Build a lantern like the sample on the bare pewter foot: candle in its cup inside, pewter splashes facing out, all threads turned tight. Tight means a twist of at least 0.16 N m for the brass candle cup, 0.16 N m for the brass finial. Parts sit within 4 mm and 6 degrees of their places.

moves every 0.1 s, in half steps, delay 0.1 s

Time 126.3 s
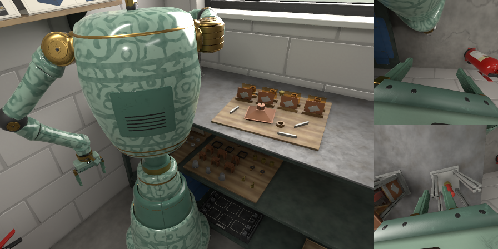C533 R462617596501600499439500421032e518554552 L371716474500600500426500433110e338607440

R500446500
R500458500
R500474500
hold
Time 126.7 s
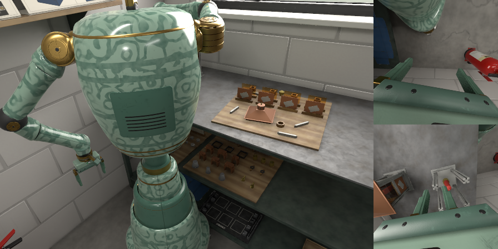C533 R462605596501600499439500421032e518547551 L371716474500600500426500433110e338607440

hold
R501498498
hold
hold
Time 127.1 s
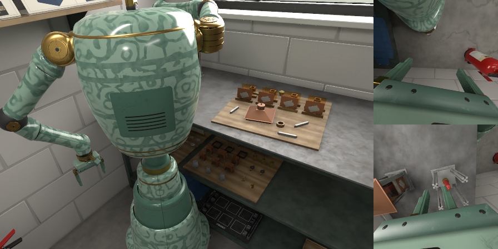C533 R462604596501600499439500421032e518547551 L371716474500600500426500433110e338607440

B502502498
B507508492
B513515484
B519522476
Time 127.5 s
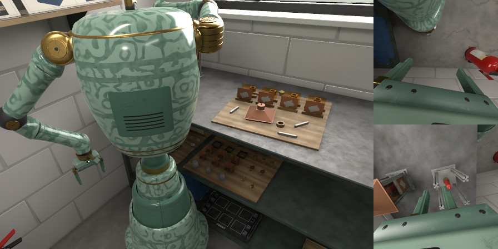C533 R463603597501600499438500422032e517547552 L369716477500600501425500434110e336607442

B523527472
R499500502 B525529470
B525528470
B522524474
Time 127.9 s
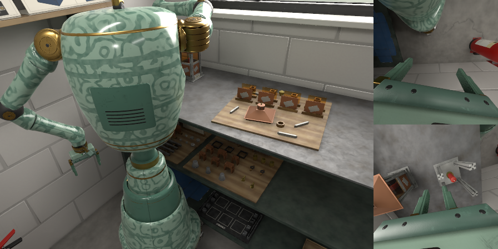C533 R461604605501600499431500427032e513547554 L358716493500600500420500441110e323607460

B516518480
B509511488
hold
hold
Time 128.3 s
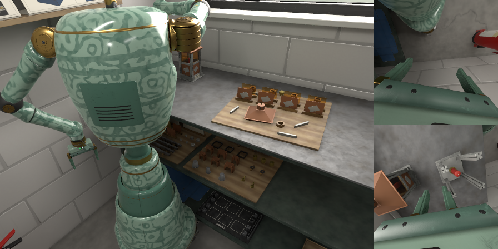C533 R462604610501600499428500431032e510547557 L353716503500600500417500445110e315607474

hold
hold
hold
hold
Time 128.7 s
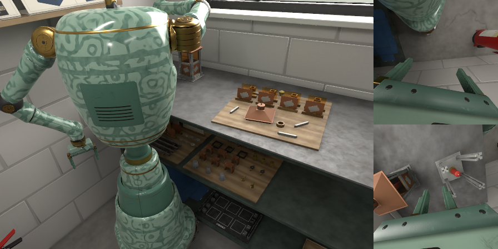C533 R462604610501600499428500431032e510547557 L353716503500600500417500445110e315607474

hold
R509490495500508500492
R521482487502518501500
R542490473504526502500
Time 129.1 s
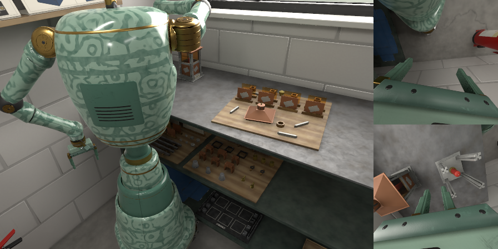C533 R463602609501600499425500434024e511546556 L353716503500600500417500445110e315607474

R566502459503534503500
R584510447503540503500
R593514442501542503500
R595514441502544501500
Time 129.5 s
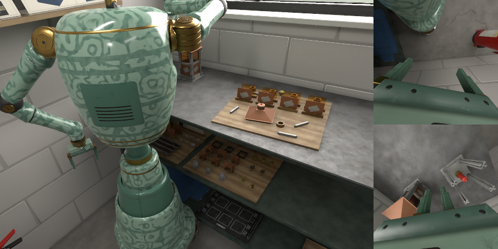C533 R478603600499600502410500456024e528543550 L353716503500600500417500445110e315607474

R595516441504544502500
R595516441504544502500
R598516440502546501500
R598514440502546501500
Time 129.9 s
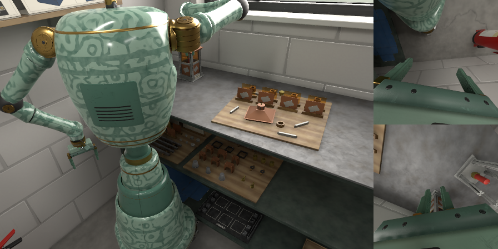C533 R498607587499600506401500488024e548544536 L353716503500600500417500445110e315607474

R596514439503544499500
R598516440503544499500
R598516440503546499500
R598514440503544497500
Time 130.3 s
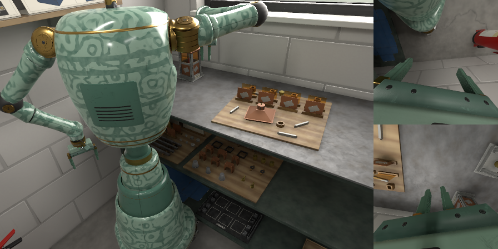C533 R519610574501600509402499521024e562547517 L353716503500600500417500445110e315607474

R598514440503544497500
R598516440503546497500
R598516440503546497500
R598516440502544496500
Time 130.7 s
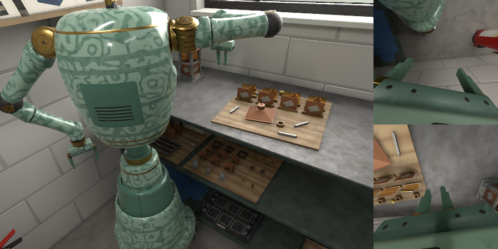C533 R539613561506599511415499552024e570552495 L353716503500600500417500445110e315607474

R598514440502544494500
R599514438502544494500e496528413
R596514439502544496500e493528421
R598514440502544496500
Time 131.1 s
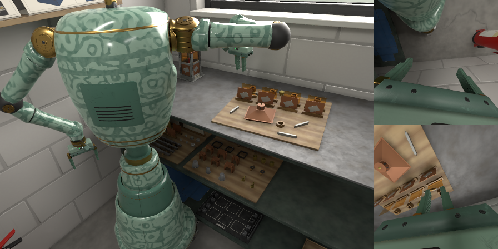C533 R560617548511599510436499577024e571558475 L353716503500600500417500445110e315607474

R599516438502544494500
R597516437501546494500e486518446
R596514439501546494500
R598514440501544494500
